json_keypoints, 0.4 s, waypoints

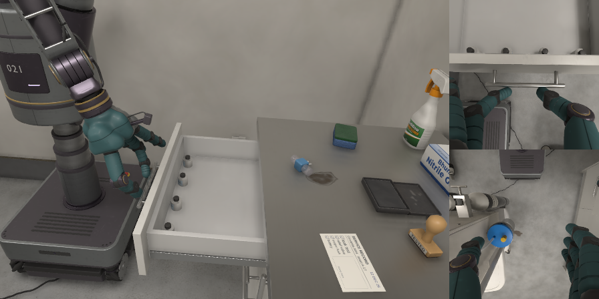R 725 23 381, 0 0 -100, 0 100 0, 202, tips 0 -119 232, 37 116 235, 0 116 235, -37 116 235. L 470 478 45, -1 37 -93, 100 1 0, 62, tips 0 46 232, 37 -162 209, 0 -44 235, -37 -162 209. Camera 1149 729 614, -84 -2 -55, -6 100 6
{"right": {"points": [725.0, 23.7, 501.0, 724.9, -87.4, 381.2, 724.8, 134.3, 380.8], "thumb": [0.0, -119.0, 232.1], "index": [36.8, 116.3, 234.7], "middle": [0.0, 116.3, 234.7], "ring": [-36.8, 116.3, 234.7]}, "left": {"points": [470.6, 433.8, 156.3, 510.7, 478.6, 44.6, 428.4, 477.7, 45.0], "thumb": [0.0, 46.5, 232.1], "index": [36.8, -161.9, 208.8], "middle": [0.0, -44.2, 235.0], "ring": [-36.8, -161.7, 209.0]}}

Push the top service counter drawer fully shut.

{"right": {"points": [725.1, 23.4, 501.2, 724.9, -87.6, 381.3, 724.9, 134.1, 381.0]}, "left": {"points": [469.7, 525.1, 150.5, 510.1, 584.1, 45.7, 427.8, 582.8, 45.5], "thumb": [0.0, 45.7, 231.2], "index": [36.9, -164.8, 206.0], "middle": [0.0, -44.3, 234.9], "ring": [-36.9, -164.8, 205.9]}}
